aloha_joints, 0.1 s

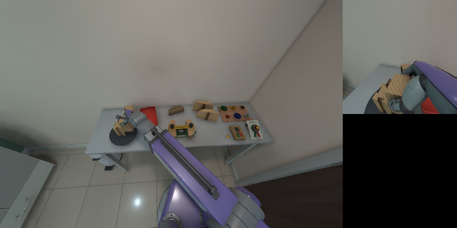R joints -63 91 26 2 -39 53, 323 626 180, -27 59 -76, 92 40 -2, 49, tips 15 13 123, 21 76 123, 4 77 123, -12 77 119, -28 74 107. Torso joints 616. Base. Camera 26 197 789, 58 20 -79, 33 -94 0
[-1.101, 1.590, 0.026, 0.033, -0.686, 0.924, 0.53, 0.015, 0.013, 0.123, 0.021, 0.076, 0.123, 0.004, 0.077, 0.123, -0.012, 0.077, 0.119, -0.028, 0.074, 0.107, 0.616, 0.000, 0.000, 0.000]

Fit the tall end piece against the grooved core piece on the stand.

[-1.103, 1.584, 0.026, 0.030, -0.681, 0.926, 0.37, 0.015, 0.044, 0.113, 0.021, 0.053, 0.119, 0.004, 0.069, 0.121, -0.012, 0.073, 0.119, -0.027, 0.072, 0.107, 0.616, 0.000, 0.000, 0.000]
